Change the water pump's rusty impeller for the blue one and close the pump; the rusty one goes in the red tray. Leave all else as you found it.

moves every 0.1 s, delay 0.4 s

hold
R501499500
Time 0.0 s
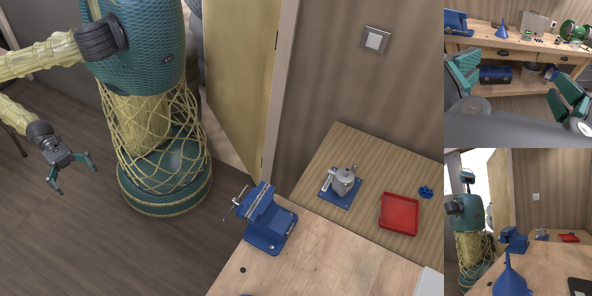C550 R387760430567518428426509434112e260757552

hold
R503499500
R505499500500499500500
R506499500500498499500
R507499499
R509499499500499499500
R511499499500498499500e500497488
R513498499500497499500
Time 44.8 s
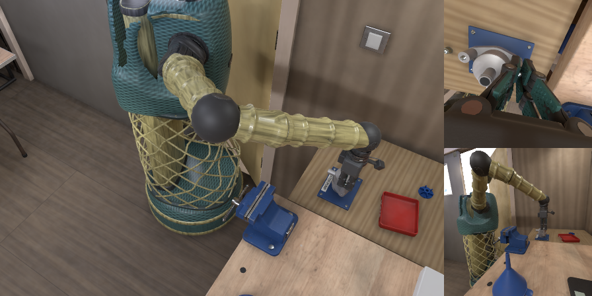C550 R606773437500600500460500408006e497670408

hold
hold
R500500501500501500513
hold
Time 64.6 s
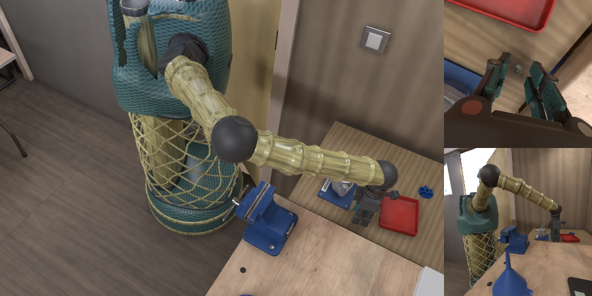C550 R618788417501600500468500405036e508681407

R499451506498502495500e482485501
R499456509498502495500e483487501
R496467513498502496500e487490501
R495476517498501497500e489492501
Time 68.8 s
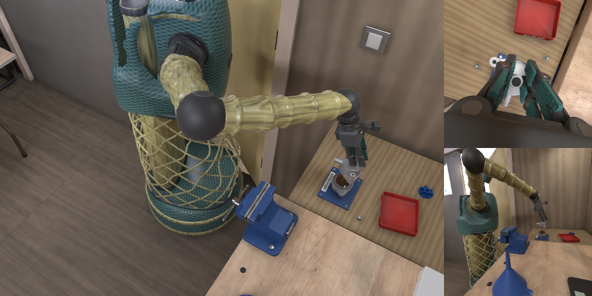C550 R617754450535592482454500411018e497661412

R536531515e544510518
R527543510e538516513
R517546506e530518508
R507542503e521517504
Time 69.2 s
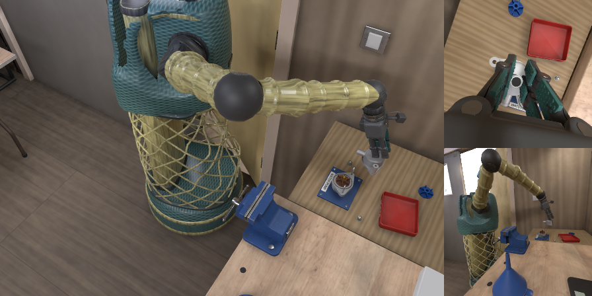C550 R638756458535592482454500411018e519659422

R501532501e512513501
R499520501e507509500
R499509501
R499503501
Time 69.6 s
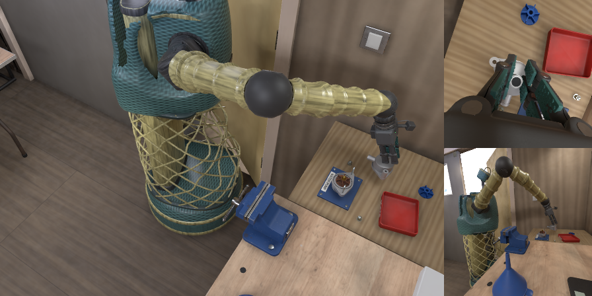C550 R649776462535592482454500411018e533666427

R499501500
hold
hold
R500499500
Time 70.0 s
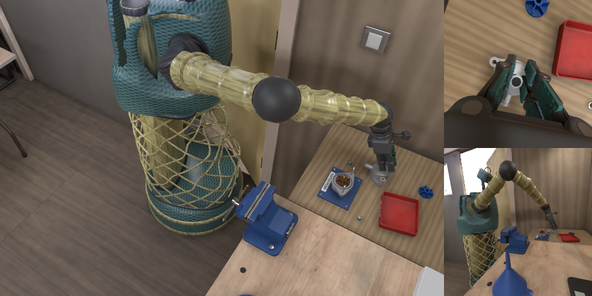C550 R649782463536592482455500411018e535668427

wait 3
R500500501500500500510
R499501501
R499501500500501500500
R500498500
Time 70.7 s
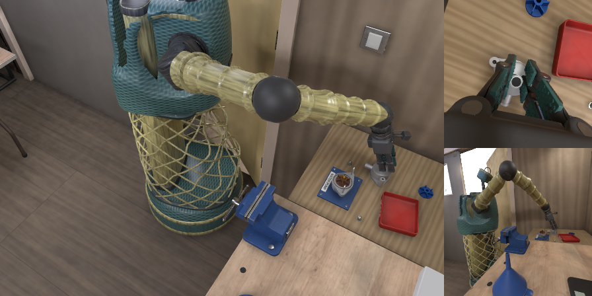C550 R649782462536592482455500411018e535668427

R500486500500501499500
R500474501502505499500
R498471500509520498500e490492498
R497476500515537496500e491496496
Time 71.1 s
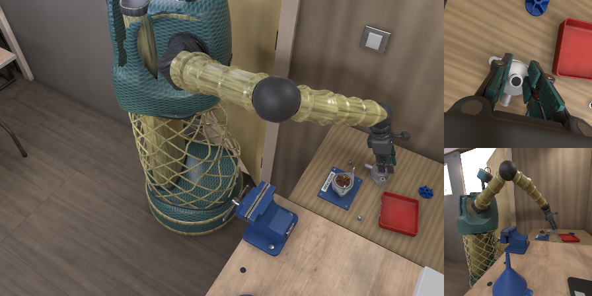C550 R649782462535592482454500411028e535668427

R495480498518545495500
R492481497518546495500
R488482497518547496500e487492497
R485483496517547496500e485493495
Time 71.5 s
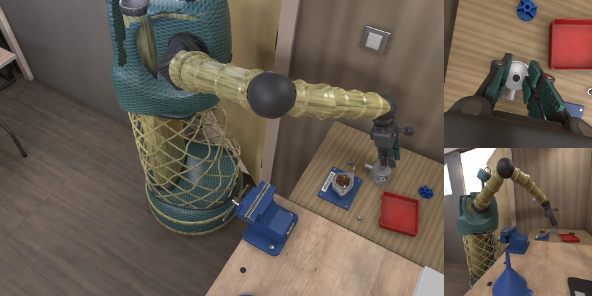C550 R648771462533593483425515436028e531664426

R483487494516547497500e485493495
R483489494516548497500e485492496
R482491494515548497500e485492497
R481491494515548497500e484491497
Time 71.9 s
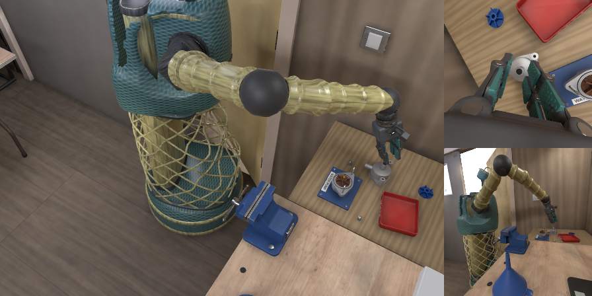C550 R644764461529594485404529496028e525661425

R480492494514548498500e485491498
R481492493513548498500e485490499
R481493494513548499500e485490499
R480493494513548499500e485489500
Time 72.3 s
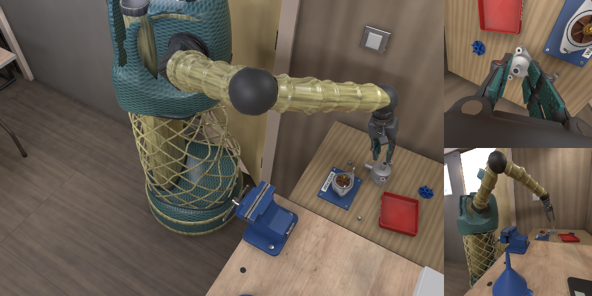C550 R635759457524596488435525572028e518657423

R480492494511549499500e485487502
R481492494510549499500e486487503
R481493494510549500500e486486504
R480494493510550500500e486486505
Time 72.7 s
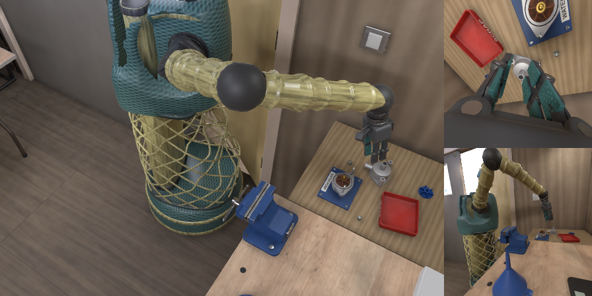C550 R627757455520598491492511599028e511653422

R480497493509550500500e488486506
R481502494509549501500e491486507
R483508495508549501500e497486510
R486514496507550501500e503486512
